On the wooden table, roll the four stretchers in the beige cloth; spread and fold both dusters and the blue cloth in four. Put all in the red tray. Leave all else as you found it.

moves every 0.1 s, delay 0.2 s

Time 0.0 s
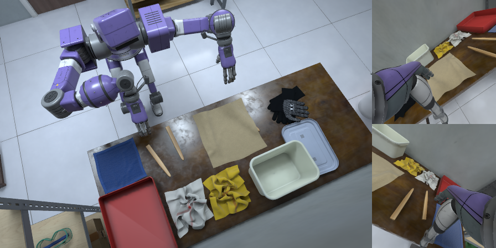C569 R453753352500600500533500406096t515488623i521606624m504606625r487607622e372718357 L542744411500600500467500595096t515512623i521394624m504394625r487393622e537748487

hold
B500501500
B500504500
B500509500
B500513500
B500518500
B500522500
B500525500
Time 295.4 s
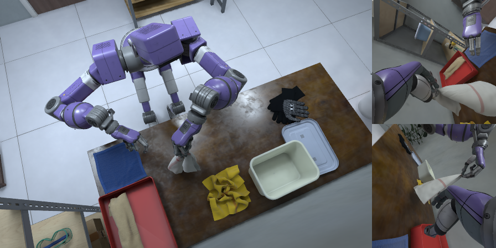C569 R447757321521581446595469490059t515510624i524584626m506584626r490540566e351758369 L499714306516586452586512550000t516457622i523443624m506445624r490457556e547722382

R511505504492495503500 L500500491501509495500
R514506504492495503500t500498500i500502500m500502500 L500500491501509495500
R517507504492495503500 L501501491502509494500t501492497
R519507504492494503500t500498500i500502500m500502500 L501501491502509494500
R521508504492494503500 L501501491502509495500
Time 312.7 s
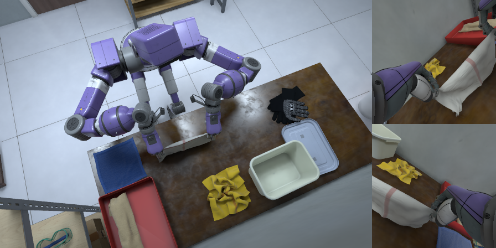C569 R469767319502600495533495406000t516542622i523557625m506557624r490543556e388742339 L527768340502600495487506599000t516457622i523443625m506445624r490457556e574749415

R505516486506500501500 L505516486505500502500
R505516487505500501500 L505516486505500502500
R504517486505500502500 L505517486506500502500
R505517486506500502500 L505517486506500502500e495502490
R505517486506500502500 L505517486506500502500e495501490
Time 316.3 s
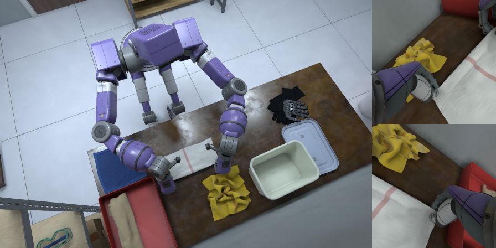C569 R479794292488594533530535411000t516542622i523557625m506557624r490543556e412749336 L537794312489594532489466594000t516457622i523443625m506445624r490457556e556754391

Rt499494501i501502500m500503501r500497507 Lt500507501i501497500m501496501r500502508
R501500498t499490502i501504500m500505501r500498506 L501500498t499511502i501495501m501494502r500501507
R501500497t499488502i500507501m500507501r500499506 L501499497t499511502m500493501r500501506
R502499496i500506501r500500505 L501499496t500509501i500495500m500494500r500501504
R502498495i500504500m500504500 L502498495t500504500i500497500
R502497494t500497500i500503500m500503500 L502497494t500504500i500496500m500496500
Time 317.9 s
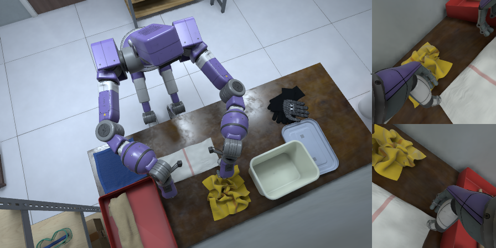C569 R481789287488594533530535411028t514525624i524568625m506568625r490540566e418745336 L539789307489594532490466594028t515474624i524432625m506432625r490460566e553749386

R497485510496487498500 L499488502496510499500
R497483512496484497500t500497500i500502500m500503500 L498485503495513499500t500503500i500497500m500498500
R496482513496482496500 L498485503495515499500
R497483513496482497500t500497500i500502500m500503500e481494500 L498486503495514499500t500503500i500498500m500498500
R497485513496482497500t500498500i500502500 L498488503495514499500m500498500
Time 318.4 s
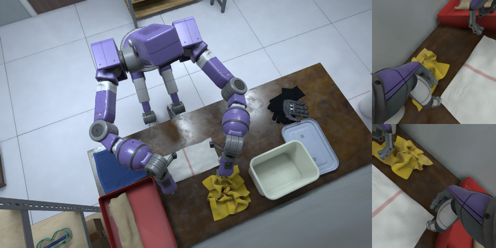C569 R479781292486596522555527421034t515522624i524571625m506572625r490540566e409745336 L539782308497596527509474596034t515477624i524428625m506429625r490460566e555748388

R497487513496483497500t500498500i500503500m500502500 L498489504495514498500t500503500i500498500m500497500e507496506
R496491513497483497500t500498500 L498493504495514499500e507497506
R497493513497482496500t500497500i500503500m500502500 L499494503495515499500t500503500i500497500m500497500
R497496513497482496500 L498497503496515500500
R497499513498482496500t500497500i500502500m500503500 L498499503496515502500t500503500i500497500m500498500
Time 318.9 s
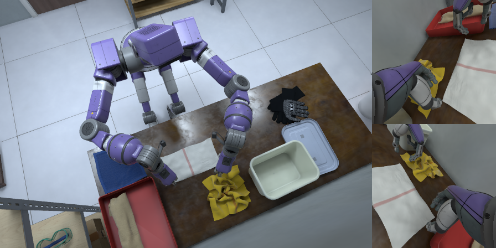C569 R477775298486598512576518438040t515519624i524575625m506574625r490540566e400744336 L538778309505598518531481593040t515481624i524426625m506425625r490460566e559747392

R497500513499482496500 L498500503497516503500m500498500
R497500513500482496500t500497500i500502500m500503500 L497500503497517503500t501503500i500498500m500498500
R497501513500482496500i500502500 L496500503497517503500i500498500m500498500
R498501513500482496500t500498500i500503500m500502500 L495500503498516503500t500502500i500498500m500498500
R499501514500482496500t500498500m500502500 L495501503498516503500t500502500i500498500m500498500
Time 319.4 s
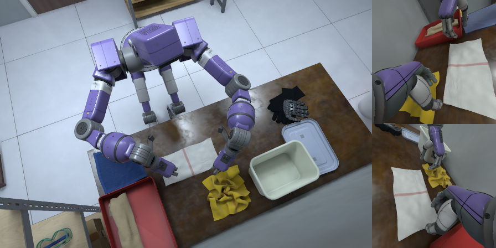C569 R476775305491599505595510469048t515515624i524578625m506578625r490540566e394747338 L537778311505599510560490579048t515485624i524422625m506422625r490460566e559749393

R498501514500482497500t500497500i500503500m500502500 L495500502497516503500t500502500i500497500m500498500
R498501514500482497500m500502500 L494500502497516503500t500503500m500497500
R499502514500482496500t501498500i500502500m500502500 L493500502498516503500
R499502514500482496500t501497500i500502500m500503500 L493500502498517502500t500503500i500498500m500497500
R499503514500482496500i500502500 L493500502497517502500i500498500
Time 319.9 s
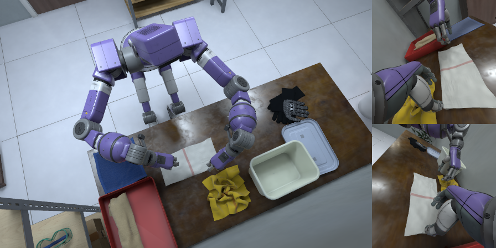C569 R475776311496600502600504498053t515513624i524581625m506581625r490540566e391751339 L534778311502600505579496561054t515488624i524419625m506419625r490460566e558750391

R499503514500482496500t500497500i500503500m500503500e498503501 L493500502497516503500t500503500i500497500m500497500
R499504514500483496500 L492500502498516503500m500498500
R499503511499486497500t500498500i500502500m500502500 L493500502498513502500t500502500i500498500m500498500
R500503507500490498500 L495500501498509502500
R500501504500495499500
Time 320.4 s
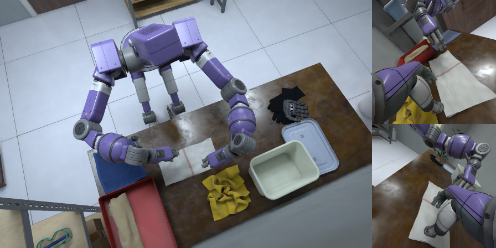C569 R475777319503600500595497530061t515509624i524585625m506585625r490540566e390753340 L530778312498600499594502535061t515491624i524416625m507415625r490460566e554750388

L500500500500502500500
R500500500500500500500
hold
R502500500 L499501500
R509503503 L491503497500499500500
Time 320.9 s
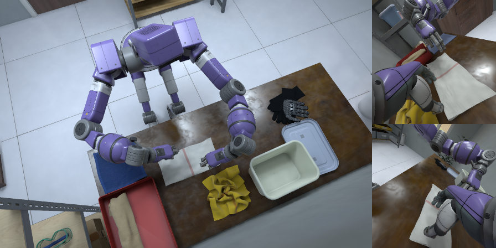C569 R475778319503600501595497532062t515508624i524585625m506585625r490540566e391754340 L529778312497600499595503532061t515491624i524415625m507415625r490460566e553750387

R517506506500499500500 L482506494
R526510508 L474510490500499500500e491503493
R530512509500499501500 L470512489500498500500
R530514510500498501500 L470513489500498500500
R527514509 L472514490500498500500
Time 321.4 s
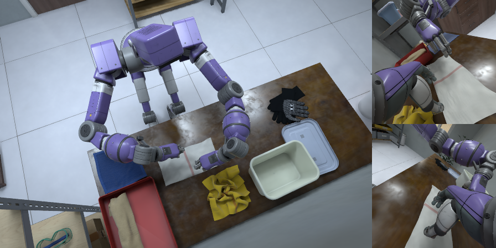C569 R485781322503600501594497534062t515508624i524585625m506585625r490540566e398756339 L520781309498600499594503534061t515491624i524415625m507415625r490460566e550752384

R521514507500499500500 L479513492
R517513506500499500500 L484514494500499500500
R512513504500499500500 L488514496500499500500
R509514503 L491514497
R506514502 L493513497
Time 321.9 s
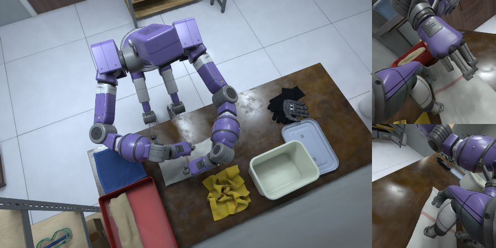C569 R496789326502600501593498536062t515508624i524585625m506585625r490540566e407759339 L509789305498600500593502537061t515491624i524415625m507415625r490460566e544755381

R505513502 L494513498
R503510501e500502501 L497510499
R502507500 L499507500
hold
L500502500
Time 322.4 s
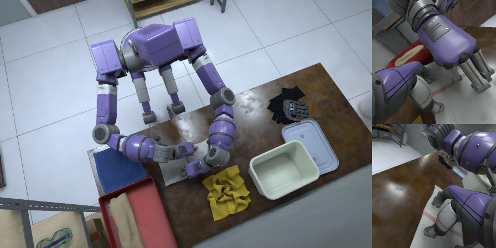C569 R498795326502600501593498536062t515508624i524585625m506585625r490540566e408761339 L507795304498600500593502537061t515491624i524415625m507415625r490460566e542758381

R500500500
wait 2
R500502500 L500502500
R500503501 L500503500
R500504501 L500505500
R500504500 L500505500
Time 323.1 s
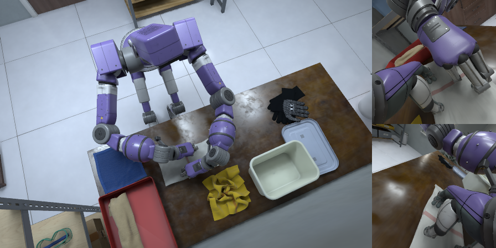C569 R498795326502600501593498536062t515508624i524585625m506585625r490540566e408762340 L507795304498600500593502537061t515491624i524415625m507415625r490460566e542758381

R500506500 L500506500
Rt500503500i500498500m500498500 Lt500497500i500502500m500502500
R501505500t500507500i500497500r500500499 L502506500t501493500i499503500r500500499
R502505500t501512500i499494500m500495500r500500497 L503505501t501488500i499505500m500505500r500500497
R503505500t501518499i499493500m500493499 L503505501t501483499i499507500m500507499
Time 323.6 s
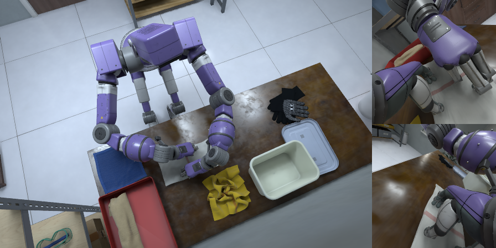C569 R498796327502600501593498536061t514508624i524584625m506585625r490540566e409762340 L506796304498600499593502537061t514492624i524416625m507415625r490460566e542759381

R503505501t501517499i499493500m500493499r500500497 L503505501t501483499i500507500m500507499r500500497
R503505501t501515498i500493499m500494499r500500497 L503506501t501486498i500507499m500507499r500500497
R503504501t501511498i500492499m500494499 L503505501t501489498i500507499m500507499
R503504500t501509499i500493500m500494500r500500497 L503505501t501491499i500507499m500507499r500500497
R502504500i500494500m500495500 L504504501i500506500
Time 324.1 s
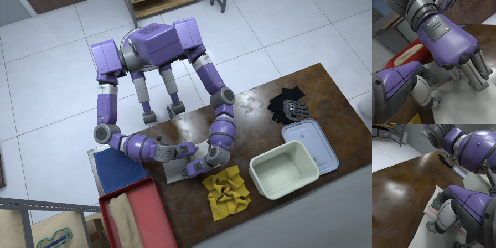C569 R499796327502600501593498536035t515525623i523575625m506575624r490541562e410762340 L508796305498600499593502537035t515474623i523425625m507425624r490460562e543759382

R502504501t500505500i500494500m500495500r500501497 L504505501t500495500i500506500m500504500r500499497
R502505501t500505499i500494499m500495499r500501497 L504505501t500496500i500505500m500504500r500499497
R503505500m500496500 L504505501t500495499i499506499m500505500
R503505500t501504500i500496500m500497500r500501498 L504505502r500499498
R502505500t501504500i500496500m500497500 L504505502t500495499i500505499m499505500
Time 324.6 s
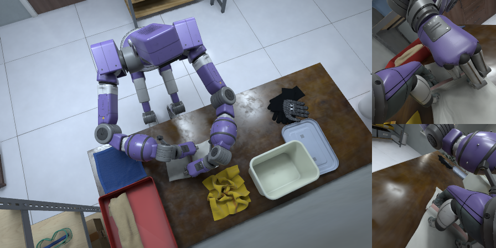C569 R501796328502600501593497536017t515535622i523567624m506567623r490541557e411762340 L509796305497600499593503537019t516466622i523432625m507432623r490459557e544759382

R502505500t501504500i500496500m500497500r500501499 L504505501i500504500r500498499
R502505500t500505499i499496500m500496500 L504505501t500496500i500504500m500503500
R502505500i499496500m500496500r500501500 L504506501t500496499i500503500m500503500
R503505500t500505499i500496500 L505506501t500496499i500504500m500503500
R503505500t501505499m500497499 L505506501m500503500
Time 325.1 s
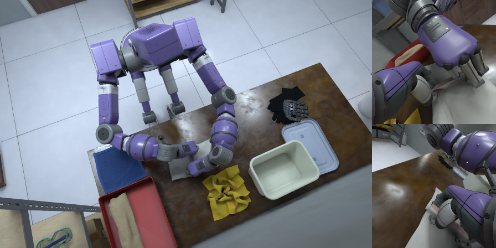C569 R502796329503600501593497536007t516539621i523561624m506562624r490543556e412762340 L510796306497600499593503537008t516461621i523438624m506437623r490457555e545760383

R503505500i500497499m500497499 L505506502t500497500i500503500
R503506501t501506498i500497499 L505506502t500496499i499504499m500503499
R503505501 L505506502m500503500
R503505501m500498500 L505506501t501496499
Li500504499
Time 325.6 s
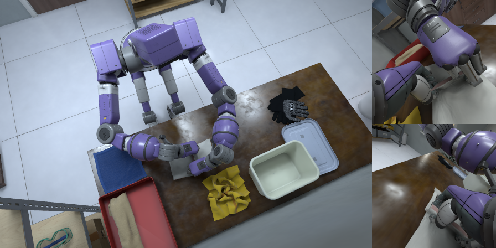C569 R504796329502600501593497536003t516540622i523558623m506559623r490543556e413762340 L512796306497600499593503537004t516459621i523440624m506440623r490457555e545760384

Lt501495499m500503500
Rt501507498i499497500m500498499 Li500505499
hold
Rm500497499 Lt501495498i499505499m500503499
Ri500497499 Lt501494498i499505499
Rt501508498
R501503500 L502504501
R501500500 L502501501i499506499m500503499
R501496500i499496499 L502497501
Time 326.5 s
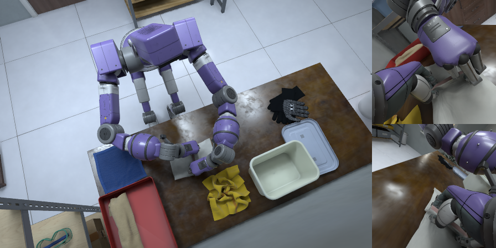C569 R504796329502600501593498536003t516540622i523557624m506558624r490543556e414762340 L512796306497600499593503537002t516459622i523441625m506442623r490457555e546760384

R500491500m499496499 L501492500m500503499
R500488500t500508497i499495499 L500489500t501493498m499504499
R500488500 L500488500
R500488500 L500488500i500505498
R500488500t501509497i499495498 L500487500
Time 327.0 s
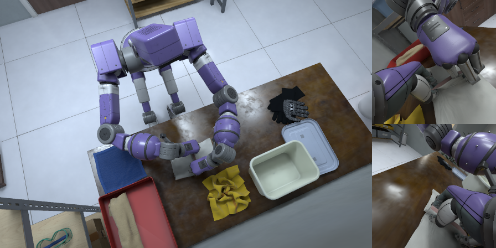C569 R504792329502600501593498536002t516540623i523558625m506557624r490543556e414760339 L513792307498600500593502537001t516458622i523443625m506442624r490457555e546758384

R500488500 L499488501t501492497i499505498
R500488500m500496498 L500488501
R500488500 L500488500m500505498
R500489500 L500489500
R500491500 L500491500
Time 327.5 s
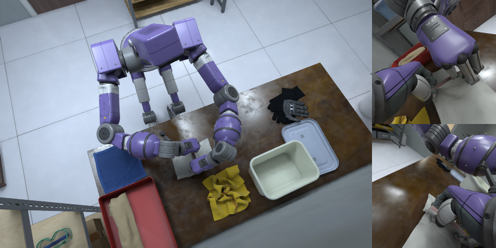C569 R504785329502600501593498536002t516540623i523558624m506557624r490543556e415757338 L513786307498600499593502537000t515458622i523443625m506442624r490457555e547755383

R500494500 L500494500
R500497500 L500497500
hold
hold
R500495500 L500495500
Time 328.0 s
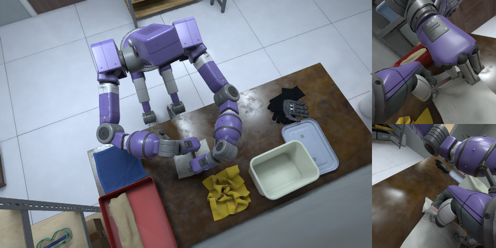C569 R504782329502600501593498536002t516540623i523558624m506557624r490543556e415756338 L513783307498600500593502537000t515458622i523443625m506443624r490457555e547754383

R500489500 L500489500
R500483500 L500482501
R499479500 L500479501
R499478501500499500500 L499478501
R499477501 L499477501
R499478501e502484497 L499477501500499500500
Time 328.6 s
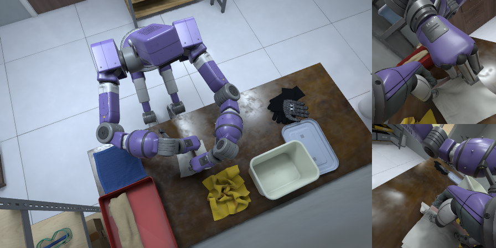C569 R504775329502600501593498536002t516540623i523558624m506557624r490543556e416752337 L513775307498600500593502537000t515458622i523443625m506443624r490457555e547749382

R499477501 L500476501
R499477501500499499500 L499477501
R499477501499499499500 L499478501499500500500
R499478501 L499477501498500500500e502486500
R498477502498500499500 L499476502498500499500
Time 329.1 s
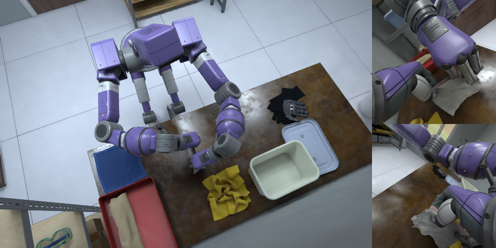C569 R503763330503600501593497538002t516540623i523558624m506557624r490543556e417745336 L512763308498600499593502537000t515458622i523443625m506443624r490457555e546743380

R498477502497500499500 L499477502498500499500
R498478501497500499500 L498479502498500499500
R499482501 L499482501498500500500
R499488501499500500500 L499488501498500500500
R499494501
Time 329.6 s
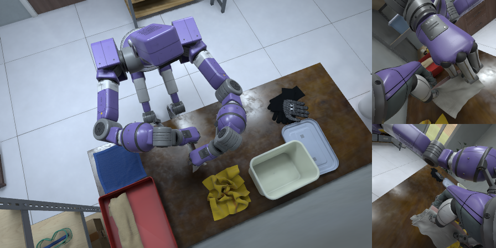C569 R503751330504600497592497538002t516540623i523558624m506557624r490543556e417739336 L512751309499600495593503537000t515458622i523443625m506443624r490457555e547737380

R499498500 L500498500
hold
hold
R500500500
hold
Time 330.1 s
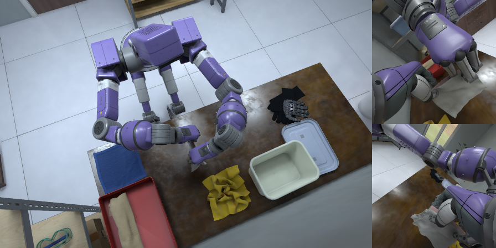C569 R502749330504600496592498538002t516540623i523558624m506557624r490543556e418738336 L511749309499600494593503537000t515458622i523443625m506443624r490457555e547736380

hold
hold
hold
hold
hold
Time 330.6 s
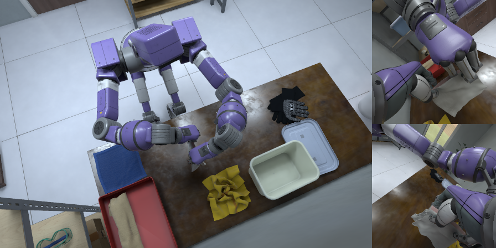C569 R502749330504600496593498538002t516540623i523558624m506557624r490543556e417738336 L511749309499600494593503537000t515458622i523443625m506443624r490457555e547736380

hold
B501499500
B502495500
B504490500
B507485500
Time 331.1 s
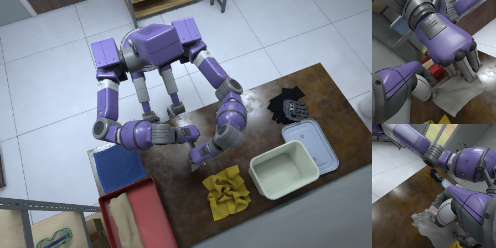C569 R502749330504600496593498538002t516540623i523558624m506557624r490543556e417738335 L511749308499600494593503537000t515458622i523443625m506443624r490457555e546736380

B510480500
B512476500
B514471500
B515468500
B517466500
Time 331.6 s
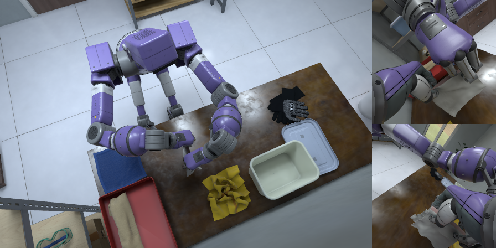C569 R495749323504600496593498538002t516540623i523558624m506557624r490543556e408738326 L504749301499600494593503537000t515458622i523443625m506443624r490457555e537736371

B518464500
B518462500
B518462500
B519461500
B518462500
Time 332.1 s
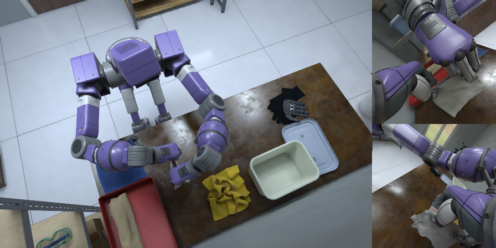C569 R478749307504600496593498538002t516540623i523558624m506557624r490543556e393738312 L487749285499600494593503537000t515458622i523443625m506443624r490457555e523736356

B517464500
B516468500
B515470500
R501500500 B513474500
B511478500
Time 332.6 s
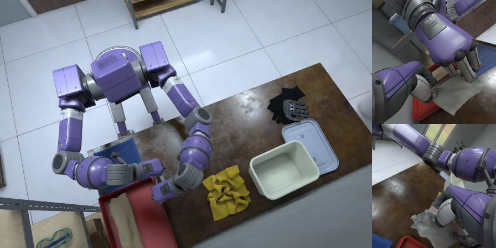C569 R465749294504600496593498538002t516540623i523558624m506557624r490543556e379738297 L474749272499600494593503537000t515458622i523443625m506443624r490457555e508736342

B508482500
B506487500
B504492500
hold
hold
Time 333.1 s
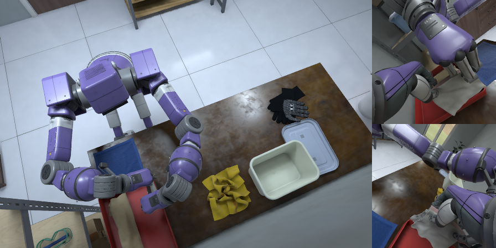C569 R457749286504600496592497538002t516540623i523558624m506557624r490543556e372738291 L466749264499600494593503537000t515458622i523443625m506443624r490457555e501736335

hold
hold
hold
hold
hold
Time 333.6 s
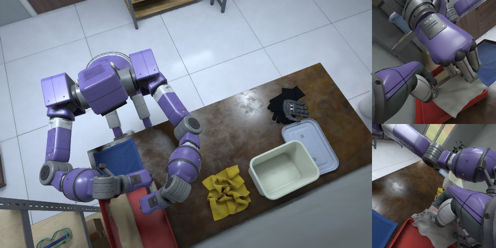C569 R457749286504600496593498538002t516540623i523558624m506557624r490543556e372738291 L466749264499600494593503537000t515458622i523443625m506443624r490457555e501736335

hold
hold
hold
hold
hold
